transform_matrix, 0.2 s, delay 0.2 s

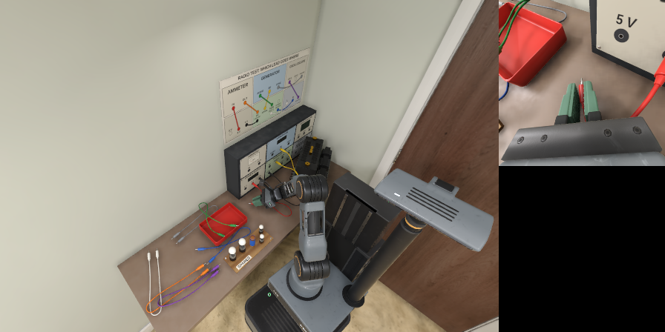R -3 -426 23, 64 -55 -54, -65 -76 1, 11. Base. Camera 522 194 1039, -45 -58 -68, -80 60 1
matrix: 0.420 -0.648 0.635 -0.003 -0.347 -0.761 -0.548 -0.426 0.839 0.009 -0.544 0.023; gripper: 0.011
base: 0.000 0.000 0.000

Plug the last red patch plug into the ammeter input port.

matrix: 0.370 -0.772 0.516 -0.020 -0.425 -0.635 -0.645 -0.420 0.826 0.019 -0.563 0.093; gripper: 0.000
